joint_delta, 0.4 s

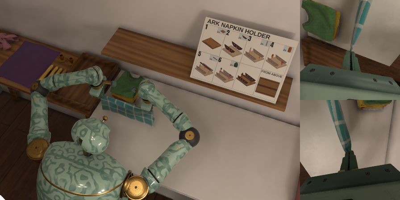R joints 131 30 -85 97 139 -121 16, 583 -121 190, 23 1 -97, 97 5 23, 2. L joints 127 34 -78 102 142 -130 28, 567 145 191, 23 0 -97, -97 -5 -23, 3. Torso joints 123. Base. Camera -445 -531 1648, 58 23 -78, 38 -93 1

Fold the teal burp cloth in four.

R501500502500495502500498 L501498501497495499498501 B500500500
